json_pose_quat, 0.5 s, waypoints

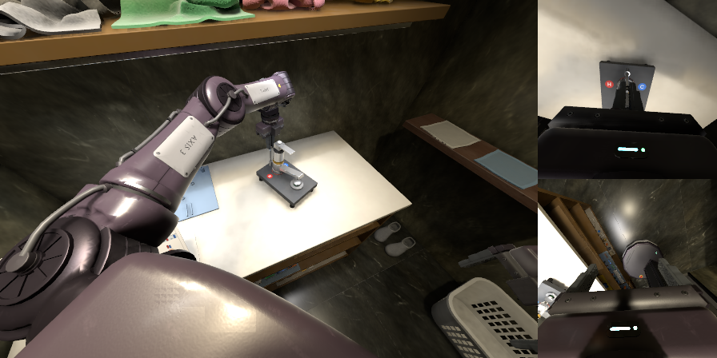R 356 -301 294, 0 0 -100, -87 -50 0, 110. L 668 327 178, 0 -1 -100, 95 -32 0, 5. Base. Camera 124 36 685, 56 31 -77, 48 -88 0
{"right": {"position": [0.356, -0.301, 0.294], "rotation": [0.000, -0.866, 0.499, -0.001], "gripper": 0.110}, "left": {"position": [0.668, 0.327, 0.178], "rotation": [0.002, 0.813, 0.582, -0.002], "gripper": 0.005}, "base": [0.000, 0.000, 0.000]}

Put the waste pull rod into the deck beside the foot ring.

{"left": {"position": [0.668, 0.327, 0.167], "rotation": [0.002, 0.813, 0.582, -0.001], "gripper": 0.000}}
